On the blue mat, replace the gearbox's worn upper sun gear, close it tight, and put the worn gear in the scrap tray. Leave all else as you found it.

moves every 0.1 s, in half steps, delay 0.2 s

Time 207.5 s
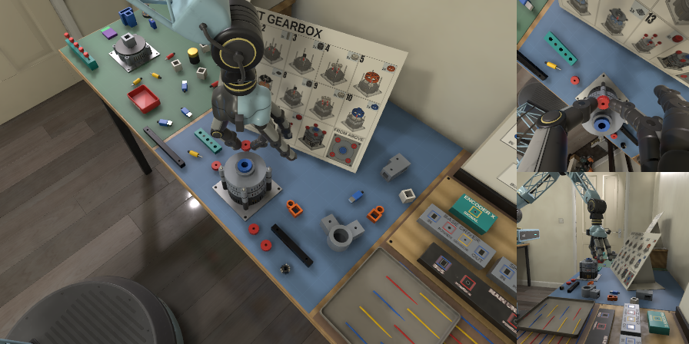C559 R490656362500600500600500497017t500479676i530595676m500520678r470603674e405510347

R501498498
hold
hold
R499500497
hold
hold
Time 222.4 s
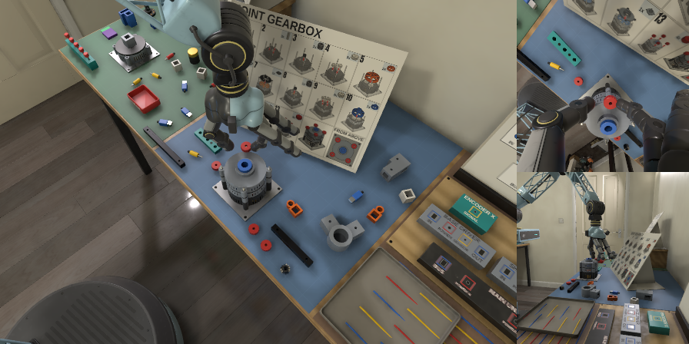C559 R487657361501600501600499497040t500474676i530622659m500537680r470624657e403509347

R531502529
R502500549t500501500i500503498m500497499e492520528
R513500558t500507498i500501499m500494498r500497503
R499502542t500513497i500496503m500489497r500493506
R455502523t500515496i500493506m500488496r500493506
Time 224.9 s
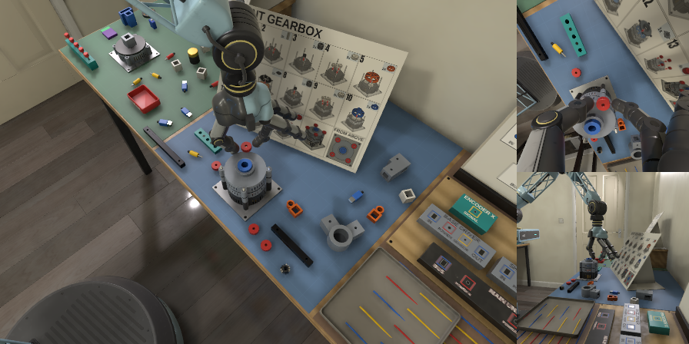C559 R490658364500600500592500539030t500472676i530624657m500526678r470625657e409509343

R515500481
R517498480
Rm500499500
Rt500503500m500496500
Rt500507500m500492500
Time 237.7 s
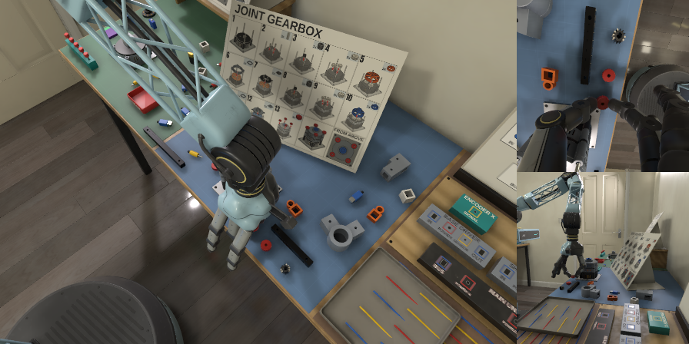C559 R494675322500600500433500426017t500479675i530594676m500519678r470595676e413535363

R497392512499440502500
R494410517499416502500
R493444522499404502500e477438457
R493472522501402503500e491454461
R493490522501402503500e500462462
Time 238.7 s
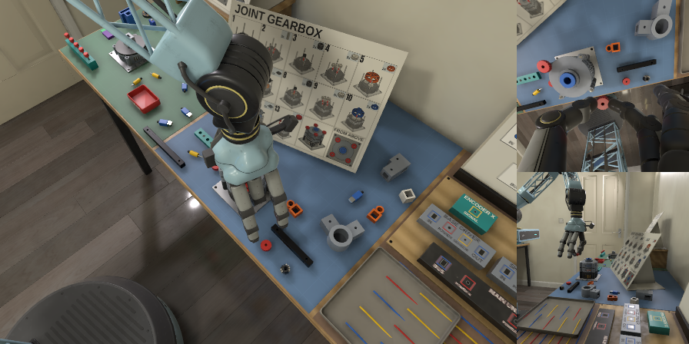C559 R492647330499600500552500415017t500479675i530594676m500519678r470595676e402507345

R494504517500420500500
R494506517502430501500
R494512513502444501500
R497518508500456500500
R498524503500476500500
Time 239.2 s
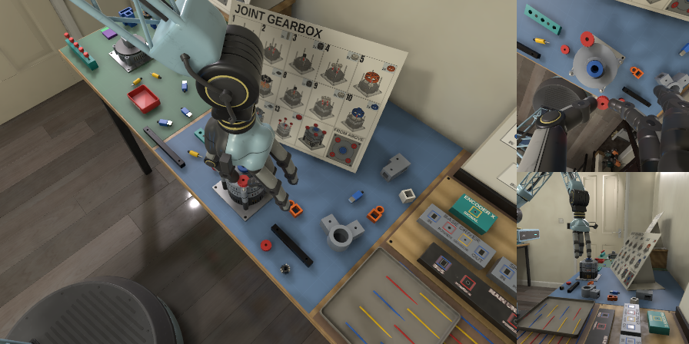C559 R490648335499600500597500475017t500479675i530594676m500519678r470595676e405501336

R499528502e514514509
R500520500
R499508502500500500500
hold
hold
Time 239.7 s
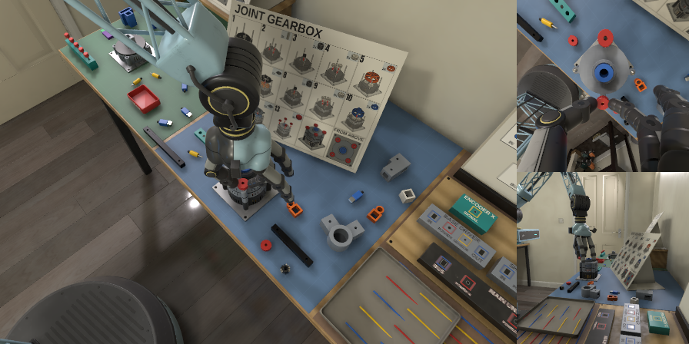C559 R490654336499600500600501495017t500479675i530594676m500519678r470595676e408503335

hold
R499500497
R500502496
R499506497
R500508500500498500500
R500510500
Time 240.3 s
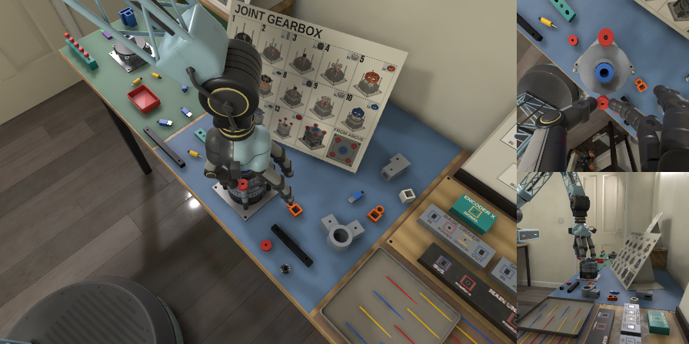C559 R490654336499600500600501496017t500479675i530594676m500519678r470595676e409503335

R501510498
R500508500
R500506500
hold
hold
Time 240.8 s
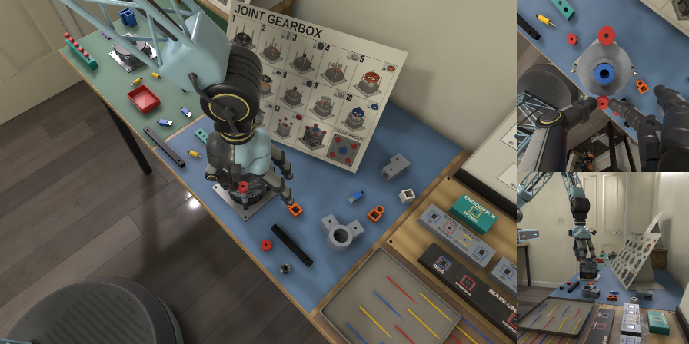C559 R490657336499600500600501496017t500479675i530594676m500519678r470595676e410504336

Rt500507498m500489496
Rt500502499m500496499
Rt500499500m500501500
hold
Rt500499500m500501500
Rt500499500
Rt500497500m500503500
Rt500495500m500504500
Rt500497500i500502499r500502499
Rt500498500i500515492r500515492
Ri500520489m500501500r500517491
Rt500499500i500520488r500516490
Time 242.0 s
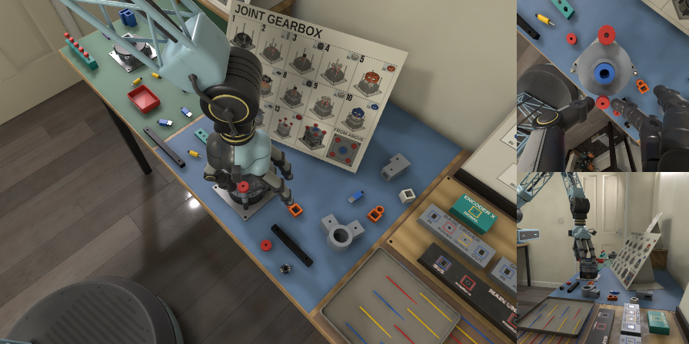C559 R490657336499600500600501496027t500474676i530594676m500524678r470595676e410504336

R495500504i500516489r500513491
R480500521i500511492r500510492
R469498535r500510492
R479498511i500502498
R498500473i500503498
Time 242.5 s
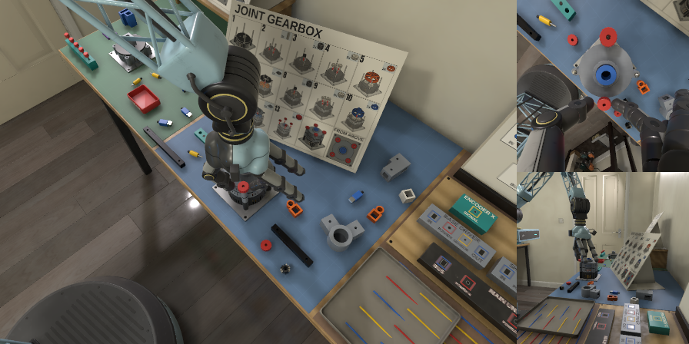C559 R488657337499600500600501496030t500472676i530622660m500526678r470618663e409504336

R496500450m500496499
R486500447i500502498
R517500466m500490498
R561502486m500489497
R554502515m500495499
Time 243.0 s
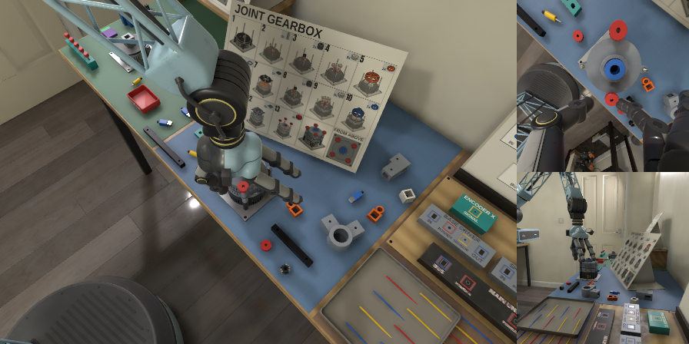C559 R485656333500600500600500497037t500472676i530624657m500532679r470625657e408501333

R514502537m500501500e496516526
R501496550m500503501
R512500552
R483502532t500505499
R439500511t500506499
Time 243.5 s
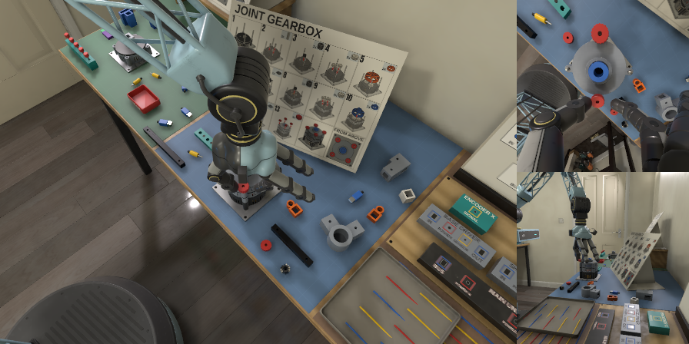C559 R492656337499600500600501497032t500468676i530624657m500524677r470625657e412506337

R446496485
R487500461t500501500
R498502447t500499500
R486500447m500494499
R519498467500502500500m500492498
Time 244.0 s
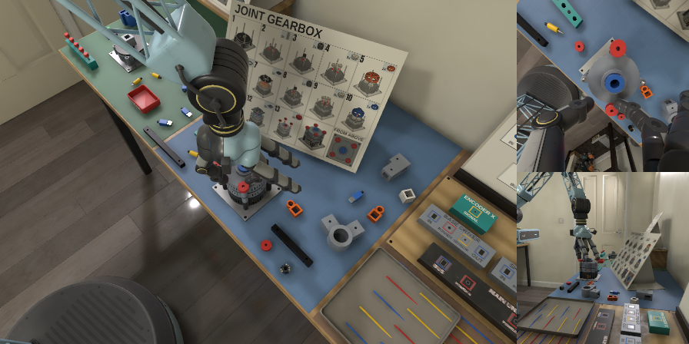C559 R485656340500600500600500497033t500473676i530624657m500529679r470624657e407503336

R561502489m500490498
R554504515m500495499e523528519
R513502536m500500501
R501496550m500502501
R513500551t500504499m500502500
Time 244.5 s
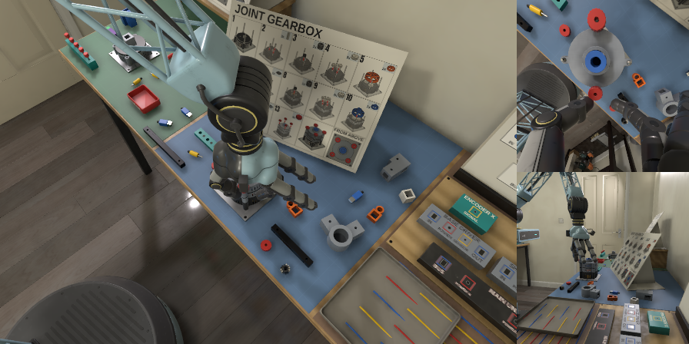C559 R493657331500600500600500496029t500472676i530624657m500524678r470624657e413505334

R483502532t500505499
R440500512t500506499
R446496485
R486498463t500501500
R497502448
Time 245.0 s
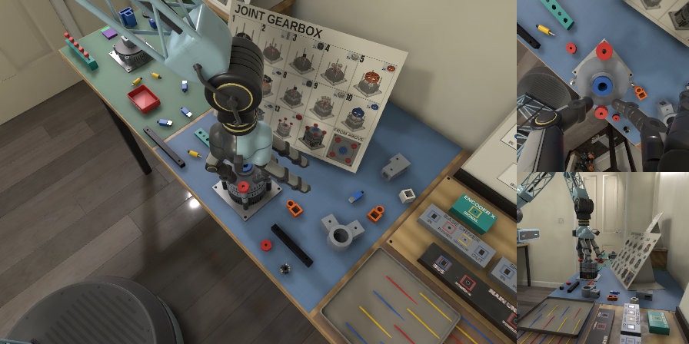C559 R490657341499600500600501496031t500471676i530624657m500526678r470624657e408505338

R486502447t500499500m500494499
R517500466m500491499
R562500487m500490498
R554502515m500495499e523528519
R514502537m500501500
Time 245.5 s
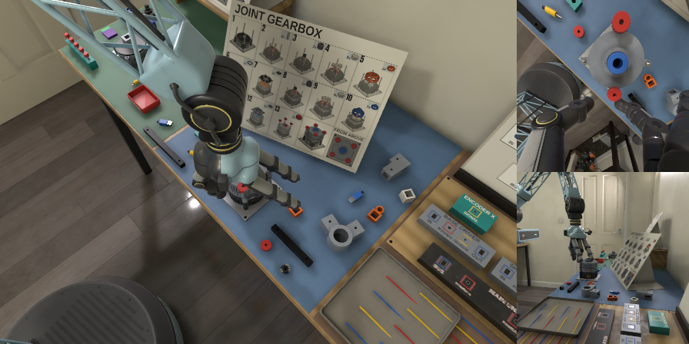C559 R485657332500600500600500496035t500473676i530624657m500531679r470624657e409502333

R502498553
R513500551
R483502532t500505499
R439498511t500506499
R446496485
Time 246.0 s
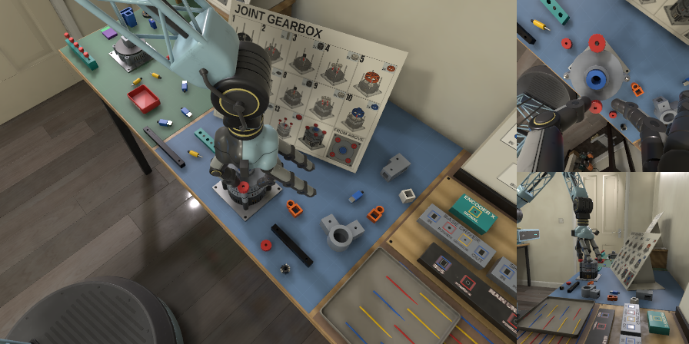C559 R494657339499600500600501496034t500468677i530624657m500525678r470624657e412507338

R487500461t500501500
R497504448
R481502448t500499500m500494499
R476498471m500492498
R489500491m500489498
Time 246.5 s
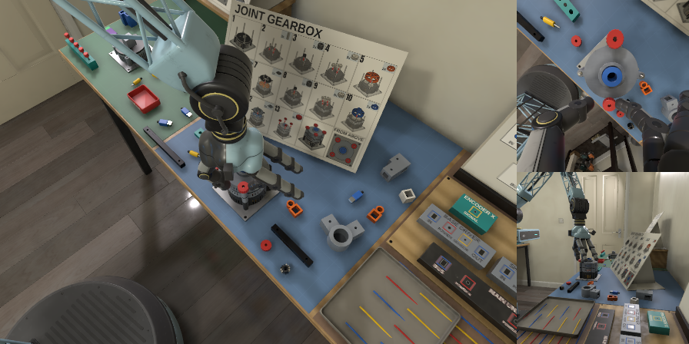C559 R486657335500600500600500496036t500473676i530624657m500532679r470624657e408502335

Rm500490498
Rm500491498
Rm500492498
Rm500493498
hold
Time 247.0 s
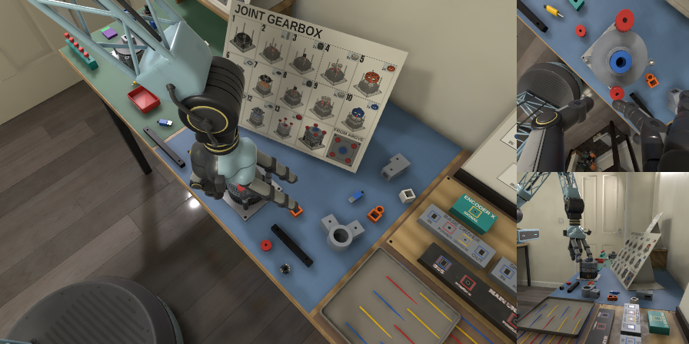C559 R484657331500600500600500496031t500472676i530624657m500526679r470624657e408501333

hold
R540500497m500496498
R574500499m500497499
R558500517m500501500e526528519
R514500537m500504501
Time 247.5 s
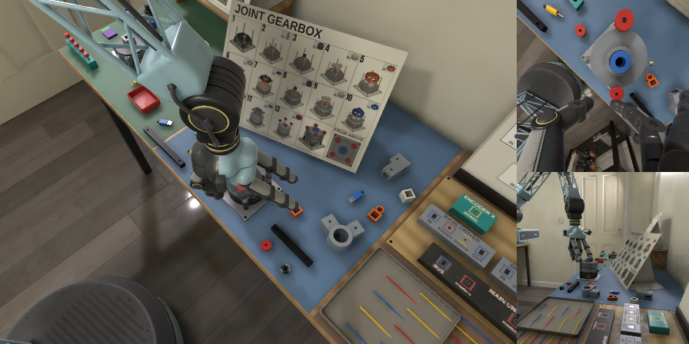C559 R484657331500600500600500496028t500472676i530624657m500523678r470624657e409502333

R503498552m500505501
R513500551t500504499m500504501
R483502532
R439500511t500506499
R447498483
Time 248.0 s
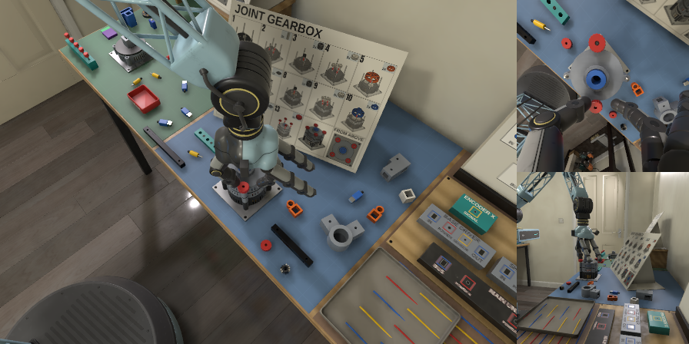C559 R494657339499600500600501496033t500468677i530624657m500525677r470624657e412507338

R487500461t500501500
R497502448t500499500
R485500448t500499500m500494499
R519498467m500492498
R561502489m500490498
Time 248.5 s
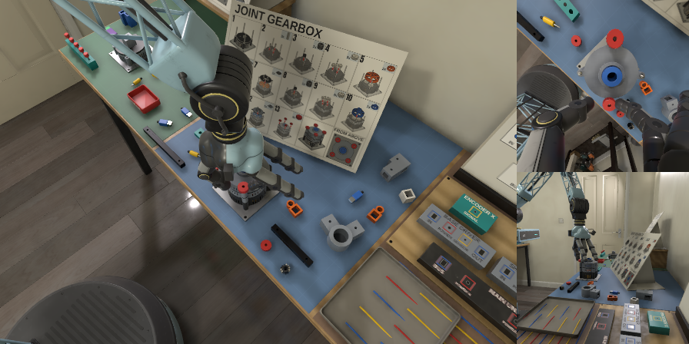C559 R486657335500600500600500496036t500473676i530624657m500532679r470624657e408502335

R554504515m500495499
R513502539m500500501e496518526
R503496552
R513500551m500502500
R483502532t500505499m500501500
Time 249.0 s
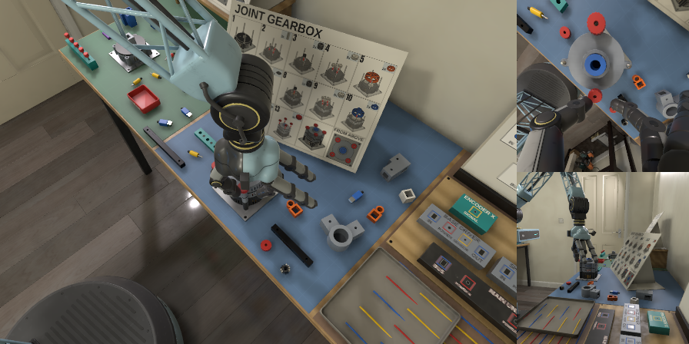C559 R493657332499600500600501496030t500470676i530624657m500524677r470624657e413505335

R439498511t500506499
R446496485
R487500461t500501500
R498502447t500499500
R486502447m500494499
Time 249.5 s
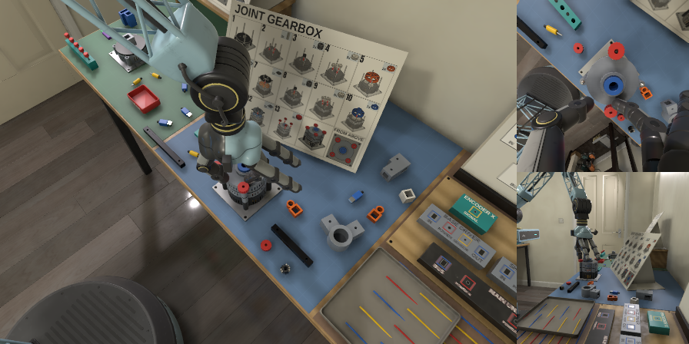C559 R485656340500600500600500496031t500473676i530624657m500528679r470624657e407503337

R517500466m500492498
R561502489m500490497
R554502515m500496499e523528519
R513500539m500501500
R503496552m500502501
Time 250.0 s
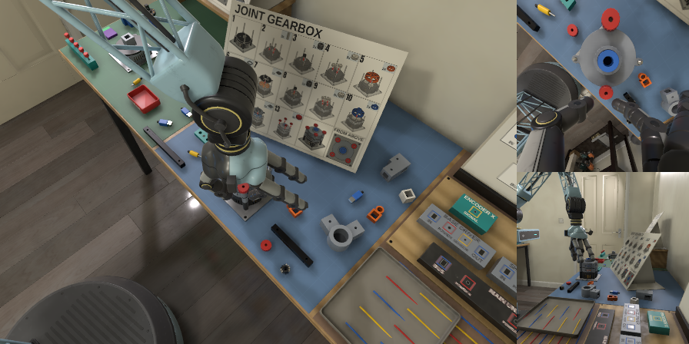C559 R491657331500600500600500496029t500472676i530624657m500525678r470624657e412503333

R513500551
R483502532t500504499
R439500511t500506499
R447496483
R487500461t500501500
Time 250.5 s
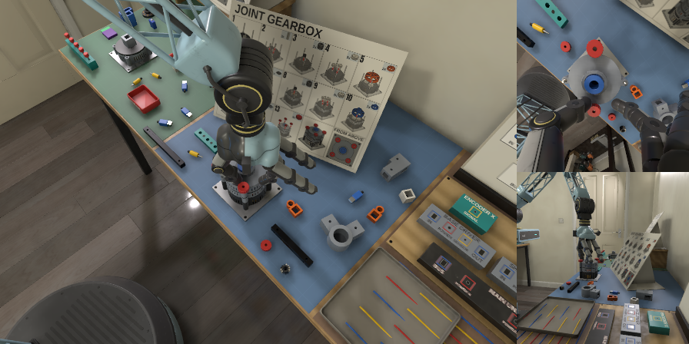C559 R493657341499600500600501496032t500470676i530624657m500526678r470624657e411507338

R497502448
R485502448m500494498
R517498466m500492498
R562500487m500490497
R554502515m500495499e523528519
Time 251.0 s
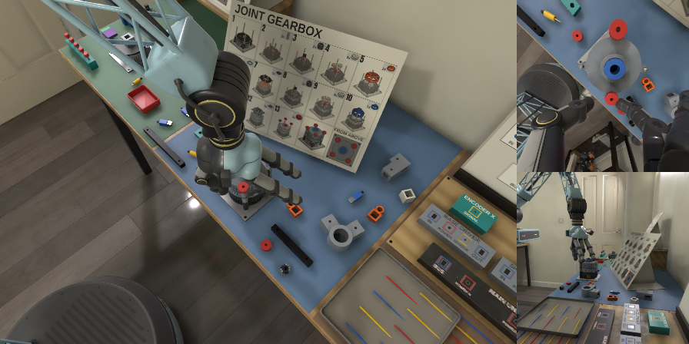C559 R485657333500600500600500496036t500473676i530624657m500532679r470624657e408501333

R513502539m500500501
R502498553m500502501
R515502552
R483504532
R439500511t500505499
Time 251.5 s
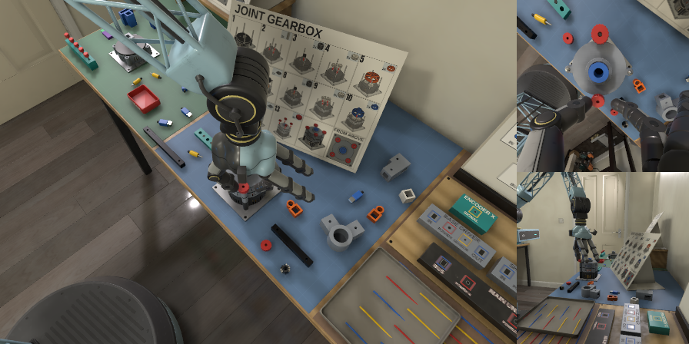C559 R492657337499600500600501496032t500469676i530624657m500525678r470624657e412506337

R446496485
R487500461t500501500
R497502448
R478500448m500494499
R476498471t500499500m500492498
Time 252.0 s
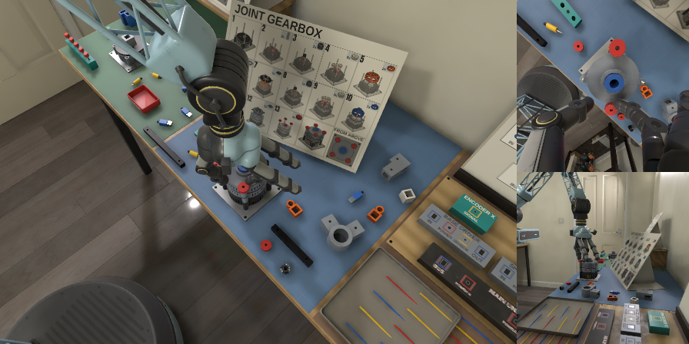C559 R486657339500600500600500497035t500473676i530624657m500531679r470624657e408503336

Rm500490498
R498502499m500490498
Rm500491498
Rm500491498
R506500501
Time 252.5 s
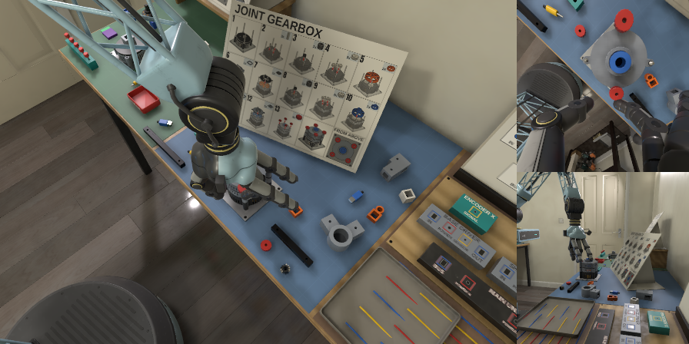C559 R484657331500600500600500496033t500472676i530624657m500528679r470624657e408501333

R540500499m500494498
R571500500
R555500518m500501500e524526518
R514502537m500505501e497516524
R503498552m500506502e490512524
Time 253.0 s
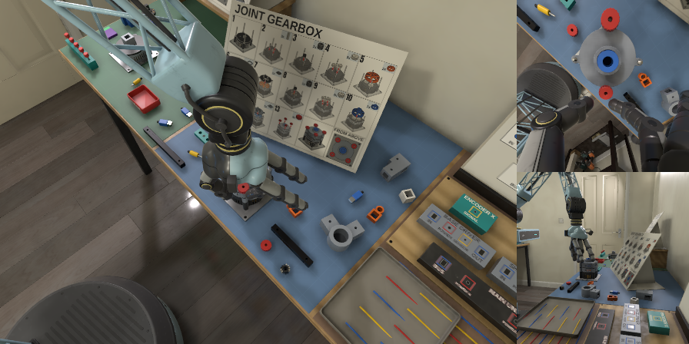C559 R491657331500600500600500496025t500472676i530624657m500520676r470624657e412504333

R513500551t500504499e495514523
R481502533t500506499e480496513
R438500513t500507499m500501500e461476499
R446498485t500504500e474474486
R487500461t500501500e500486481
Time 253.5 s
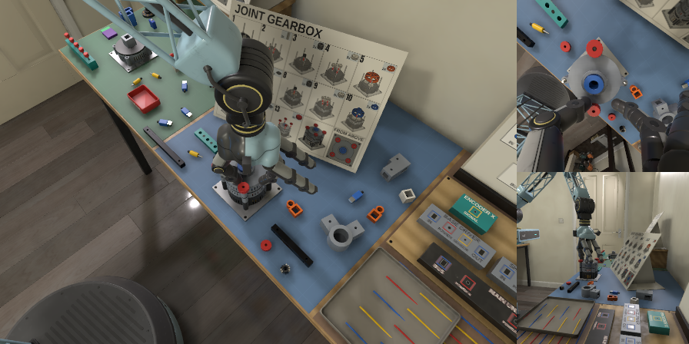C559 R493657341499600500600501496032t500470676i530624657m500526678r470624657e411507339

R498502447t500499500
R489500443m500496499
R517498461m500491498
R560502488m500490498
R553504517m500496499
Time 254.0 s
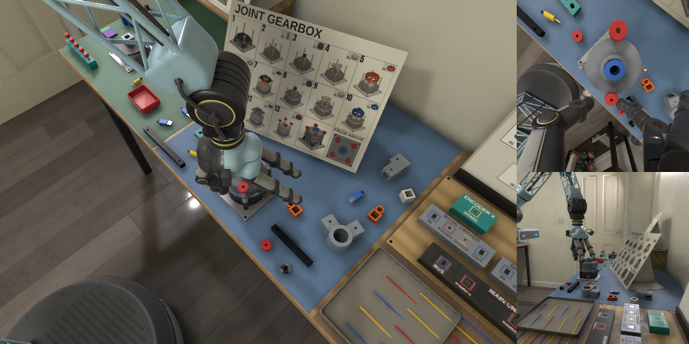C559 R485657333500600500600500496037t500473676i530624657m500533679r470624657e408502334

R514500537m500500501
R503496552
R512500557m500501500
R482504536t500505499
R440500512t500507499
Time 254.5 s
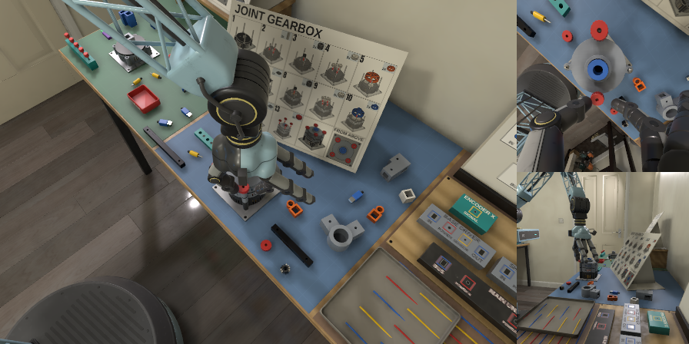C559 R492657336499600500600501497033t500468677i530624657m500525678r470624657e412506336

R446496485t500503499e470476491
R484500462t500501500e497486486
R496502450t500499500e507488481
R489500443e507488478
R518500460m500491498
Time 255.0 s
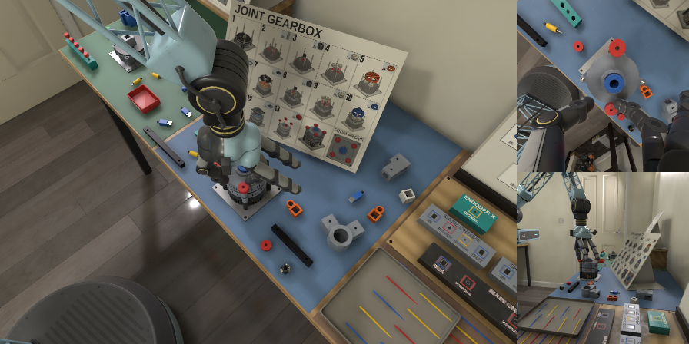C559 R486657340500600500600500497032t500473676i530624657m500529678r470624657e407503337

R560502483m500489498
R553502517m500497500
R513500539m500501500
R502496553
R515500555m500501500
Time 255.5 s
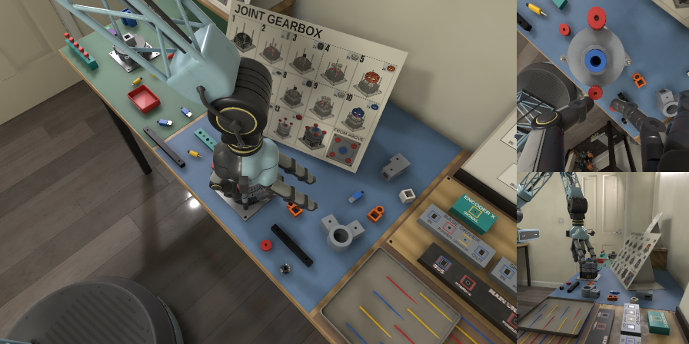C559 R493657331500600500600500496028t500472676i530624657m500524678r470624657e413505334

R503504533t500505499
R474500512501500498500t500507499
R467498484501492498500
R484498466500478500500t500501500
R499502471500450500500t500499500
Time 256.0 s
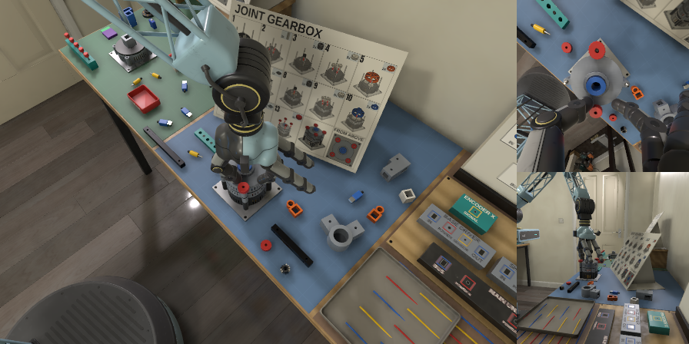C559 R492657341499600500600501496030t500472676i530624657m500526678r470624657e410506338

R500500488502422501500e519484462
R498498499502406501500
R499500502499410502500
R500500500500444500500
R500498500500480500500
